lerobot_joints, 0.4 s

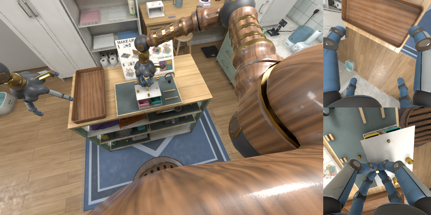R joints 37 91 -116 97 95 -63 -53, 634 -161 1013, -8 7 -99, -34 94 9, 7, tips 0 -12 176, 12 0 177, 0 14 177, -14 0 177. L joints 68 70 -86 119 56 -89 101, 663 353 1161, 41 3 -91, -52 -81 -26, 195, tips 0 110 179, 110 0 179, 0 -110 179, -110 0 179. Torso joints 499. Camera 59 -24 1728, 45 -19 -87, -40 -91 -1
{"right_j1.pos": 37.1, "right_j2.pos": 90.8, "right_j3.pos": -116.3, "right_j4.pos": 96.9, "right_j5.pos": 94.9, "right_j6.pos": -63.4, "right_j7.pos": -53.2, "right_grip.pos": 4, "right_thumb_x.pos": 0.0, "right_thumb_y.pos": -12.3, "right_thumb_z.pos": 176.1, "right_index_x.pos": 12.4, "right_index_y.pos": 0.2, "right_index_z.pos": 177.2, "right_middle_x.pos": 0.4, "right_middle_y.pos": 14.4, "right_middle_z.pos": 177.1, "right_ring_x.pos": -14.3, "right_ring_y.pos": 0.4, "right_ring_z.pos": 176.8, "left_j1.pos": 68.5, "left_j2.pos": 69.7, "left_j3.pos": -85.8, "left_j4.pos": 119.2, "left_j5.pos": 55.8, "left_j6.pos": -88.8, "left_j7.pos": 101.1, "left_grip.pos": 100, "left_thumb_x.pos": 0.0, "left_thumb_y.pos": 109.7, "left_thumb_z.pos": 178.8, "left_index_x.pos": 109.8, "left_index_y.pos": 0.0, "left_index_z.pos": 178.8, "left_middle_x.pos": 0.0, "left_middle_y.pos": -109.7, "left_middle_z.pos": 178.8, "left_ring_x.pos": -109.8, "left_ring_y.pos": 0.0, "left_ring_z.pos": 178.8, "t1.pos": 498.5}

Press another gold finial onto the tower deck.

{"right_j1.pos": 37.0, "right_j2.pos": 90.7, "right_j3.pos": -116.5, "right_j4.pos": 97.0, "right_j5.pos": 95.0, "right_j6.pos": -63.6, "right_j7.pos": -53.2, "right_grip.pos": 0, "right_thumb_x.pos": -1.0, "right_thumb_y.pos": 17.2, "right_thumb_z.pos": 154.5, "right_index_x.pos": -30.6, "right_index_y.pos": 0.0, "right_index_z.pos": 139.3, "right_middle_x.pos": 0.4, "right_middle_y.pos": -28.7, "right_middle_z.pos": 140.2, "right_ring_x.pos": 28.7, "right_ring_y.pos": -0.4, "right_ring_z.pos": 140.0, "left_j1.pos": 68.3, "left_j2.pos": 69.9, "left_j3.pos": -85.6, "left_j4.pos": 119.1, "left_j5.pos": 56.0, "left_j6.pos": -88.9, "left_j7.pos": 101.1, "left_grip.pos": 100, "left_thumb_x.pos": 0.0, "left_thumb_y.pos": 109.7, "left_thumb_z.pos": 178.8, "left_index_x.pos": 109.8, "left_index_y.pos": 0.0, "left_index_z.pos": 178.8, "left_middle_x.pos": 0.0, "left_middle_y.pos": -109.7, "left_middle_z.pos": 178.8, "left_ring_x.pos": -109.8, "left_ring_y.pos": 0.0, "left_ring_z.pos": 178.8, "t1.pos": 496.7}
